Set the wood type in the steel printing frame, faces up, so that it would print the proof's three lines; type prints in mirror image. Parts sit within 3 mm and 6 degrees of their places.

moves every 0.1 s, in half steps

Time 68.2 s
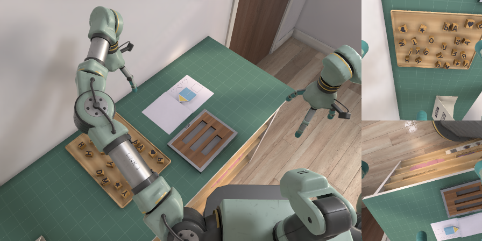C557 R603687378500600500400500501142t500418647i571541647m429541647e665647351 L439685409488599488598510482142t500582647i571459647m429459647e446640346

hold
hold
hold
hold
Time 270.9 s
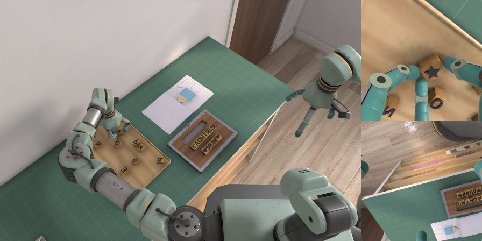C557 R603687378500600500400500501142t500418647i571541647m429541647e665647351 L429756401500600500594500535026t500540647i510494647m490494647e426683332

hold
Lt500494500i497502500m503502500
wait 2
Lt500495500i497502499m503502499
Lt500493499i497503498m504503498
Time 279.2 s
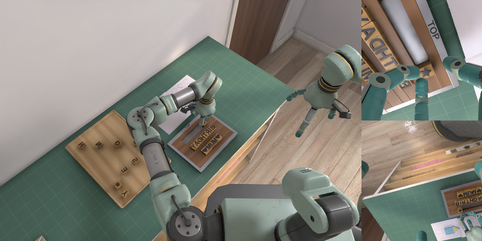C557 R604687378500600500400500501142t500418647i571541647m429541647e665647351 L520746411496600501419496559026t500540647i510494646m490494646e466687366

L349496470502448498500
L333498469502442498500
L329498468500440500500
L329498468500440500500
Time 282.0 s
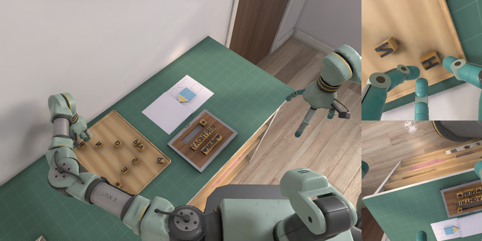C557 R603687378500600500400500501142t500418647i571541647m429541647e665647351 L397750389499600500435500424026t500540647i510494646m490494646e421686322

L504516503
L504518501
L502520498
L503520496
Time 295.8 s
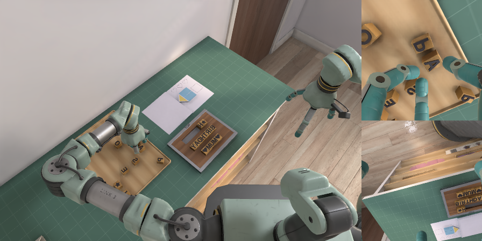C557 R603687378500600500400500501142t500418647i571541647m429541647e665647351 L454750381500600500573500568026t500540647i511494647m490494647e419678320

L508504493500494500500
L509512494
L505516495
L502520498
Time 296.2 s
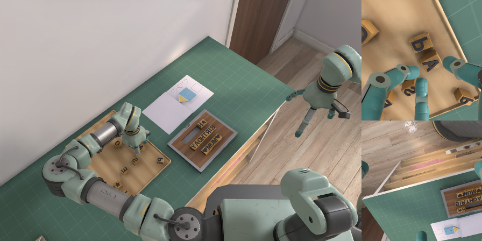C557 R603687378500600500400500501142t500418647i571541647m429541647e665647351 L455752380500600500571500570026t500540647i511494647m490494647e419679321

L500522498
L502520498
L502516498
hold
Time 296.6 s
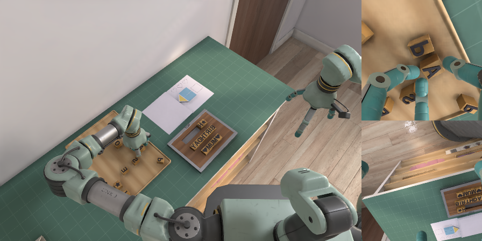C557 R603687378500600500400500501142t500418647i571541647m429541647e665647351 L455756380500600500571500570026t500540647i511494647m490494647e420680321

hold
hold
Lt500494500i497502500m503502500
hold
hold
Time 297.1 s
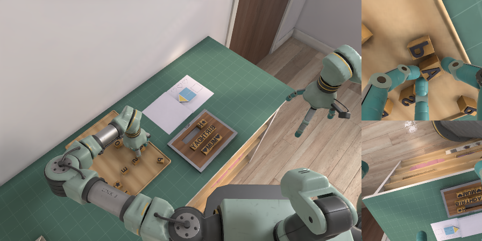C557 R603687378500600500400500501142t500418647i571541647m429541647e665647351 L455757380500600500571500570022t500536647i509495647m491495647e420680321

Lt500495499i496502499m503502499
Lt500493498m504503498
Lt500491497m505504497
Lt500491497i497504499m506505496
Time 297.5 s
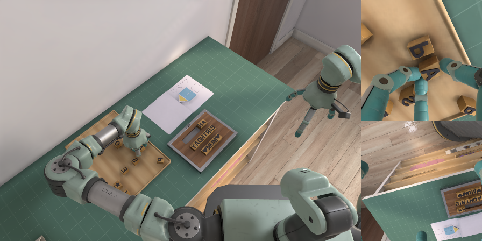C557 R603687378500600500400500501142t500418647i571541647m429541647e665647351 L455757380500600500571500570019t500534646i507494647m493494647e420680321

Lt500490498i497505499m505506497
Li497507498m504508496
hold
hold
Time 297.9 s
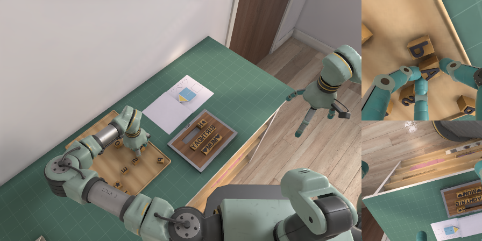C557 R603687378500600500400500501142t500418647i571541647m429541647e665647351 L455756380500600500571500570019t500535647i507495648m493495647e420680321

L501486496
L503474496
L502460498
L504454499500498500500
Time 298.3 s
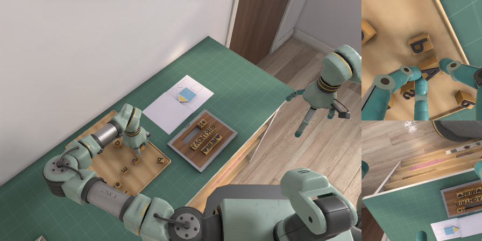C557 R603687378500600500400500501142t500418647i571541647m429541647e665647351 L455752380500600501571499570019t500535647i508495648m493495647e420679321

L514452503500490502500
L529456508502480502500
L558468518502462502500
L586480528504442503500
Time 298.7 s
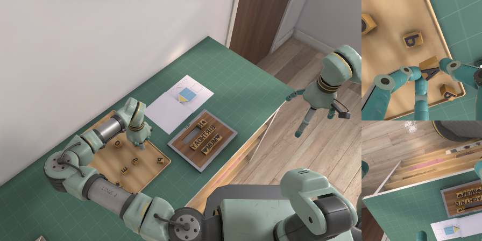C557 R603687378500600500400500501142t500418647i571541647m429541647e665647351 L461746382499600501560500580019t500535647i508495648m493495647e421677323

L619490539505420503500
L641496548507404504500
L654500553510394502500
L658502554510390502500
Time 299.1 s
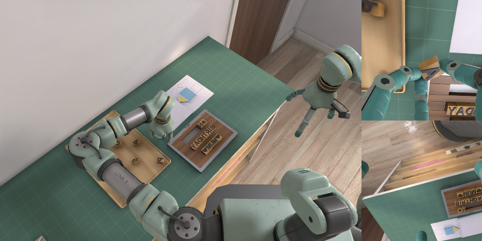C557 R603687378500600500400500501142t500418647i571541647m429541647e665647351 L484746391496600504508496600019t500535647i508495648m493495647e432680340

L657504551512390500500
L651506550513394499500
L636510545513404499500
L617510539511418498500
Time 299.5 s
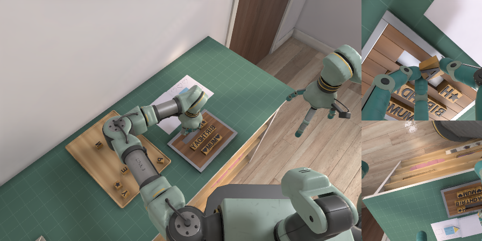C557 R603687378500600500400500501142t500418647i571541647m429541647e665647351 L509748400492599507449490586019t500535647i508495648m493495647e451686358

L590512529509436498500
L565510520507454497500
L538508512504470499500
L522504505504484499500
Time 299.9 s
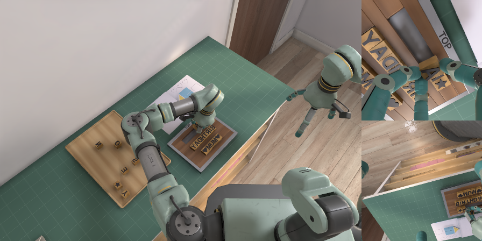C557 R603687378500600500400500501142t500418647i571541647m429541647e665647351 L521750404491599508428488568019t500535647i508495648m493495647e464691365

L508500502
hold
hold
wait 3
L496498497
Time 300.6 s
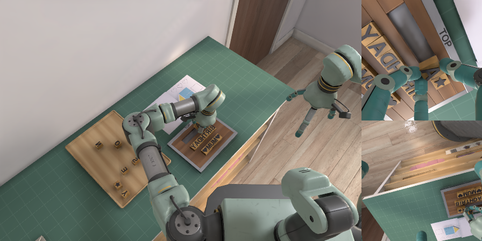C557 R603687378500600500400500501142t500418647i571541647m429541647e665647351 L521750405491599509427487567019t500535647i508495648m493495647e465691365

hold
hold
hold
L500508498495496503500
L502518500492494507500
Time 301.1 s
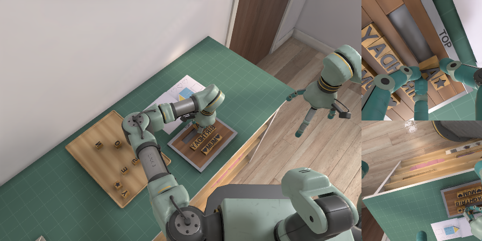C557 R603687378500600500400500501142t500418647i571541647m429541647e665647351 L521750405491599508427487567019t500535647i508495648m493495647e465691365

L502522498492496507500
L502520498495498503500
hold
L501504496
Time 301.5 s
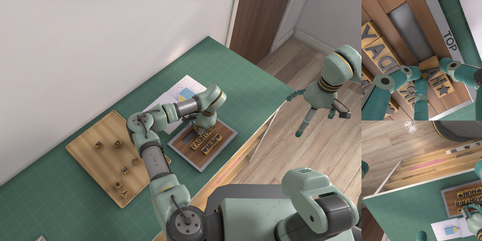C557 R603687378500600500400500501142t500418647i571541647m429541647e665647351 L521754405488599504426488566019t500535647i508495648m493495647e468693366

L498498498493500492500
L496498501487500485500
L495502503485500483500
L497506504490500488500
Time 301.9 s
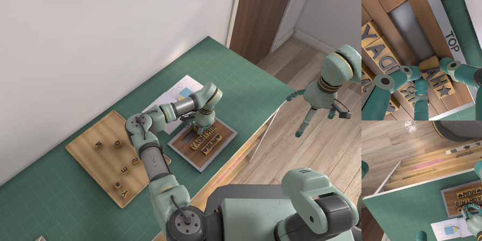C557 R603687378500600500400500501142t500418647i571541647m429541647e665647351 L521754405494600498425497566019t500535647i507495648m493495647e467694365

L502508502495500495500
L504504503
L504500501
L502498498
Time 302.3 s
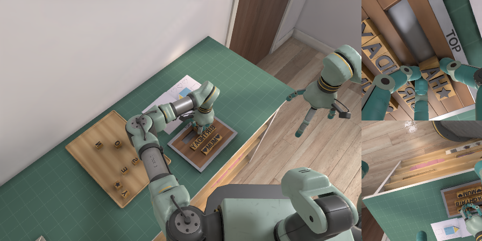C557 R603687378500600500400500501142t500418647i571541647m429541647e665647351 L521756406497600496425500566019t500535647i507496648m493495647e467695365

L501498496t500498499
hold
Lt500496498
Lt500493498i498503498
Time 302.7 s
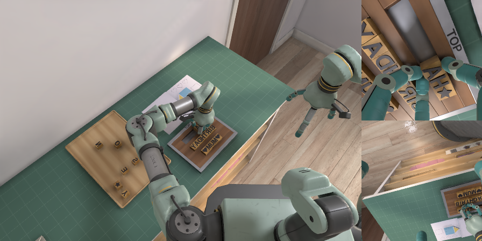C557 R603687378500600500400500501142t500418647i571541647m429541647e665647351 L522756405497600496425500566019t500538647i507497647m493497646e467695365

Lt500490498i498502499
Lt500495498i502499500m497498500
Lt500498498i504498500
Lt500501498i504499500m496499500
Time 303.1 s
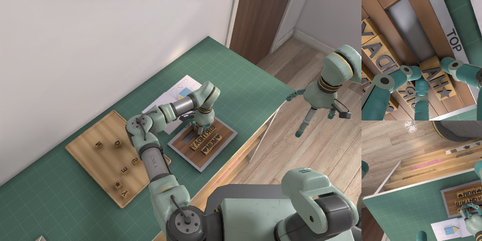C557 R603687378500600500400500501142t500418647i571541647m429541647e665647351 L522756405497600496425500566021t500536646i508495647m492495646e467695365

Lt500504499i504501500m496500500
Lt500505500i503503500m495501500
Lt500505501i500502500m497501500
Lt500501501i498501500m500501500
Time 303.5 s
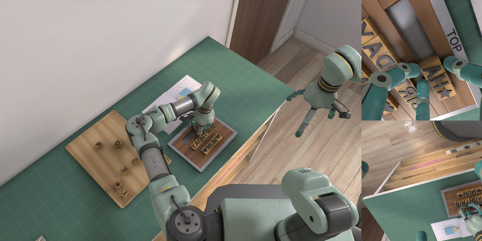C557 R603687378500600500400500501142t500418647i571541647m429541647e665647351 L522756405497600496425500566029t500541646i512497647m487496646e467695365

Lt500499501i496500500m502500500
Lt500497501i495499500m503500500
Li495498500
Lt500499500i495499500
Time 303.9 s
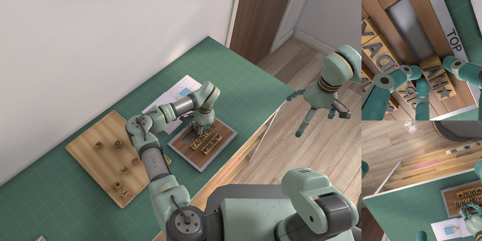C557 R603687378500600500400500501142t500418647i571541647m429541647e665647351 L522756405497600496425500566024t500540647i507496647m489495646e467695365

Li498500500
Li501501500
Li505502500
L498496498i506503500
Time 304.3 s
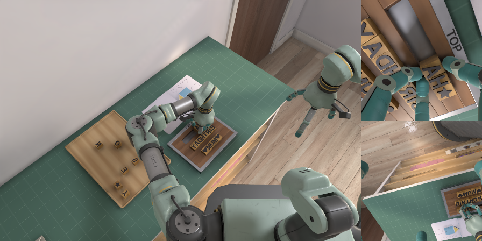C557 R603687378500600500400500501142t500418647i571541647m429541647e665647351 L522756405497600496425500566023t500539647i507496647m490495646e467695365

L498488498i506503500
L498476498i505502500
L498464498
L498458498i500500499
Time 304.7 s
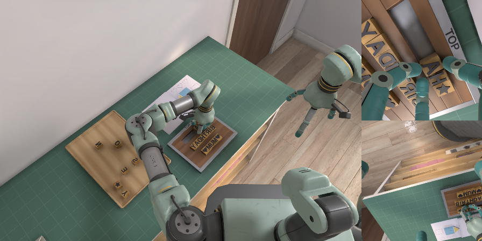C557 R603687378500600500400500501142t500418647i571541647m429541647e665647351 L522753405497600496425500566026t500540646i513498647m490495646e467693365

L487456495500492500500i498498499
L473460492500484500500i497497499m500499500
L444470486500466500500i498497500
L416482480502450500500
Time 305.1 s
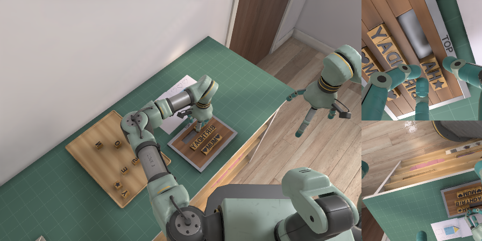C557 R603687378500600500400500501142t500418647i571541647m429541647e665647351 L518746404497600496420500560025t500540646i510496646m490495646e463689364

L383492475502430500500
L361496471502418500500i500499500
L347498468502410500500
L345500468504408501500
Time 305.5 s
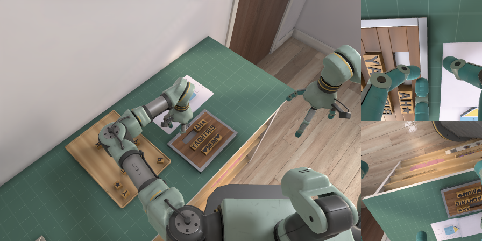C557 R603687378500600500400500501142t500418647i571541647m429541647e665647351 L496746400499600497402499518025t500540646i510495647m490495646e446691353

L348504466504408501500
L354508467504410501500
L367510470504420501500
L384510476502430500500
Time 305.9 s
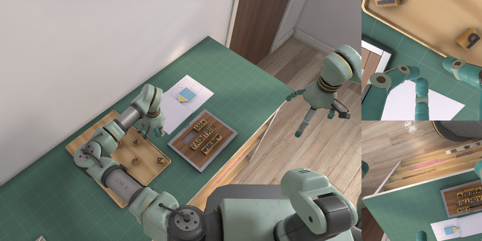C557 R603687378500600500400500501142t500418647i571541647m429541647e665647351 L470747395500600499406499465026t500540646i510494647m490495646e431693337

L412510480502446500500
L436510485502460500500
L463508490502476500500
L481504494
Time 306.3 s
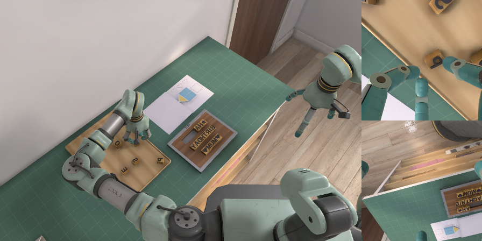C557 R603687378500600500400500501142t500418647i571541647m429541647e665647351 L457749392500600500419500441026t500540646i510494647m490495646e426694329

L493500496500496500500
hold
hold
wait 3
L504496499
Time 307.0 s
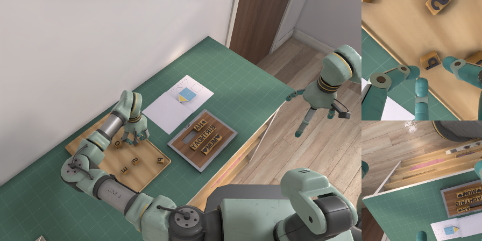C557 R603687378500600500400500501142t500418647i571541647m429541647e665647351 L456750392500600500420500440026t500540646i510494647m490495646e425694328

L506496499
hold
hold
hold
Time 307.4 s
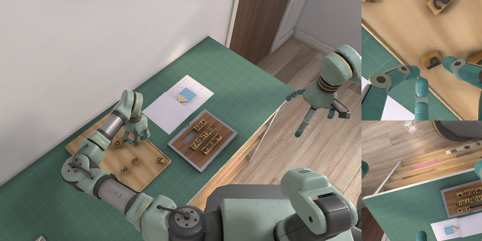C557 R603687378500600500400500501142t500418647i571541647m429541647e665647351 L456750392500600500420500440026t500540646i510494647m490495646e426694329

L500508498
L498520498
L498528498
L500528498502500502500
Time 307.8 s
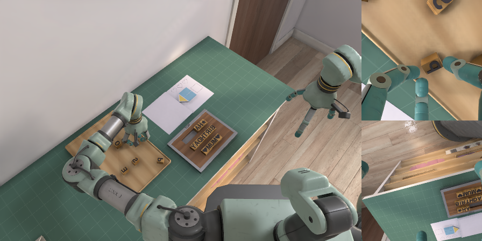C557 R603687378500600500400500501142t500418647i571541647m429541647e665647351 L456753392500600500420500440026t500540646i510494647m490495646e426695328

L502522498
L502516498
hold
L500502498
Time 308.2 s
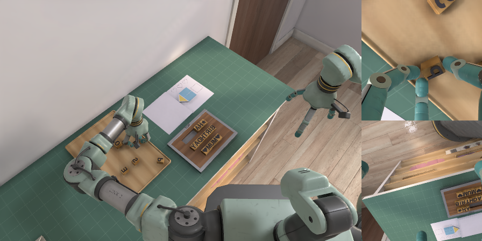C557 R603687378500600500400500501142t500418647i571541647m429541647e665647351 L456756392499600500420500440026t500540646i510494647m490495646e426697328

hold
hold
Lt500494500i497502500m503502500
hold
hold
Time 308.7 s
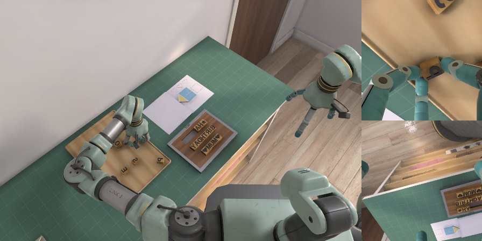C557 R603687378500600500400500501142t500418647i571541647m429541647e665647351 L456756392499600500420500440021t500536647i508495647m492495647e426697328

Lt500494500i497502499m503502500
Lt500492499i496503499m503502500
Lt500491499i496503498
Lt500490497i495505497m504503498
Li496506497m504505497
Lt500492498i497507497m503506497
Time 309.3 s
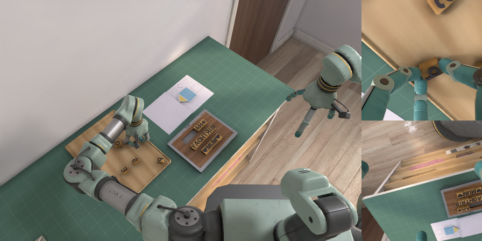C557 R603687378500600500400500501142t500418647i571541647m429541647e665647351 L456756392499600500420500440019t500534647i507494647m493494648e426697328

hold
hold
L502486498
L502474498
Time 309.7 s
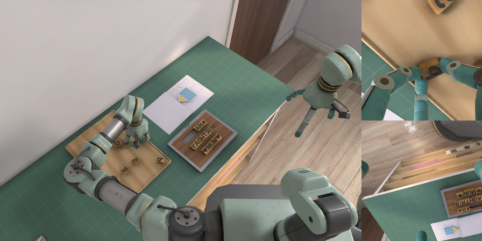C557 R603687378500600500400500501142t500418647i571541647m429541647e665647351 L456756392499600500420499440019t500535647i507495647m493495647e426697328

L502460498
L502454498500502500500
L513452499500508500500
L526458501500518500500
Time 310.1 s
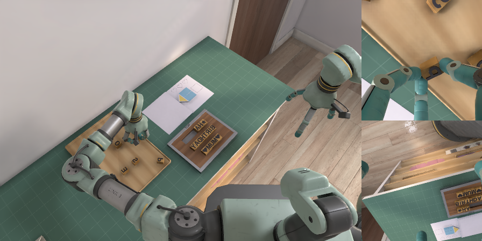C557 R603687378500600500400500501142t500418647i571541647m429541647e665647351 L456749392499600500419500441019t500535647i507495647m493495647e426694329

L554468503502534502500
L582480509501550504500
L614490514503570507500
L634496516503582507500
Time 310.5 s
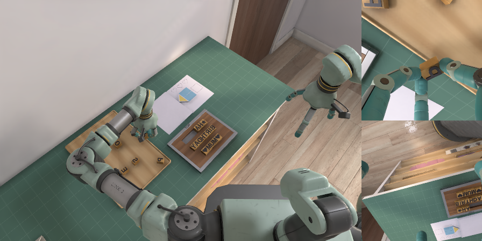C557 R603687378500600500400500501142t500418647i571541647m429541647e665647351 L468746394498600501407498464019t500535647i507495647m493495647e430692335

L646500516502592509500
L648502517502592509500
L646504516500592510500
L640506515500588508500
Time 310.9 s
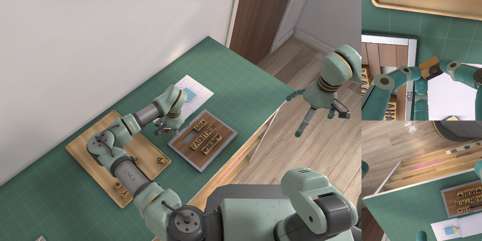C557 R603687378500600500400500501142t500418647i571541647m429541647e665647351 L493746398494600504402493518019t500535647i507495647m493495647e443692350

L626508514500580508500
L610510511500570508500
L586512508500554508500
L562510505501540506500
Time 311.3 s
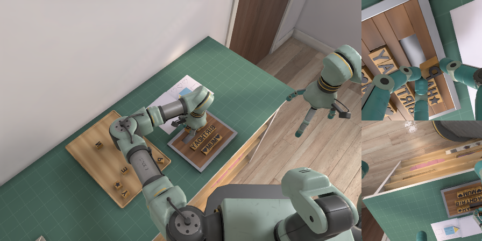C557 R603687378500600500400500501142t500418647i571541647m429541647e665647351 L513748400491599507419488558019t500535647i507495647m493495647e457690361

L536508501500524502500
L518504500500514500500
L506502499
hold
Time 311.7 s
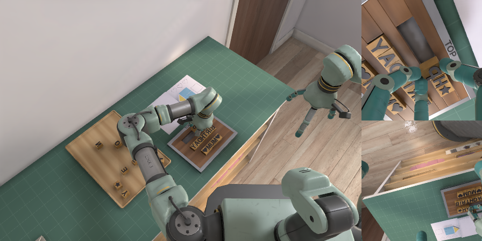C557 R603687378500600500400500501142t500418647i571541647m429541647e665647351 L518750401491599508427488567019t500535647i507495647m493495647e461690363

hold
hold
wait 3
L496498497
hold
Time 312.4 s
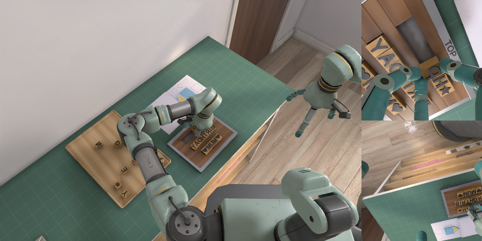C557 R603687378500600500400500501142t500418647i571541647m429541647e665647351 L518750401491599508427488567019t500535647i507495647m493495647e461691363

hold
hold
L500506498500500502500
L501516496501502504500
L501522496
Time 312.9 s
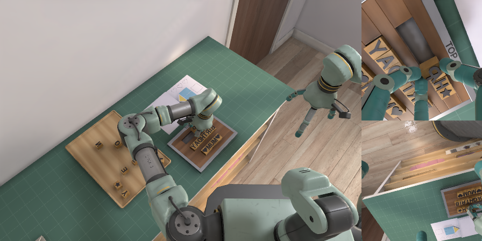C557 R603687378500600500400500501142t500418647i571541647m429541647e665647351 L518752401489599508427487567019t500535647i507495647m493495647e461691363

L501520496
L501510496
L501504496498500498500
L498498500492500490500
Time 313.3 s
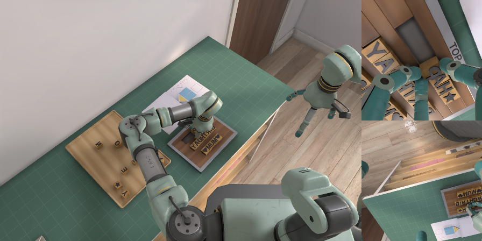C557 R603687378500600500400500501142t500418647i571541647m429541647e665647351 L518754401490599508428487568019t500535647i507495647m493495647e462693363

L495498503487500483500
L495502503485500483500
L498506502
L500506502495500495500
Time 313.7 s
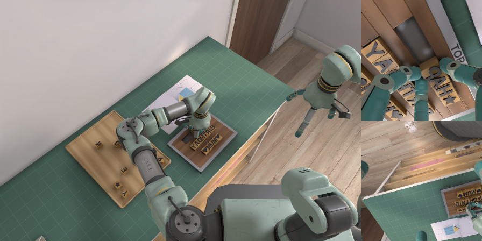C557 R603687378500600500400500501142t500418647i571541647m429541647e665647351 L518755401498600501427498568019t500535647i507495647m493495647e460695362

L504502501
hold
hold
L501498496
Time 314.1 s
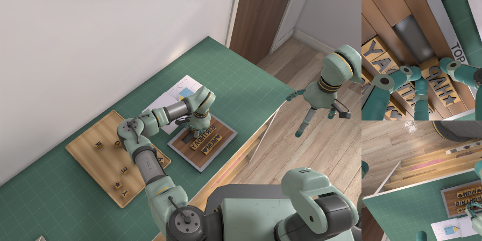C557 R603687378500600500400500501142t500418647i571541647m429541647e665647351 L518756402499600500427499568019t500535647i507495647m493495647e460695362

hold
hold
hold
Lt500507500i502499500m497499500
